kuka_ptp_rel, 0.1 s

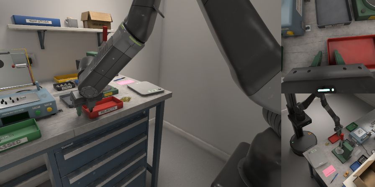R joints -30 51 84 -39 23 63, 669 234 22, 49 0 -87, 0 -100 0, 40. Torso joints 491. Camera 105 428 324, 69 -63 -37, -67 -74 2

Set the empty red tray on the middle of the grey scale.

GRIP(0.4)
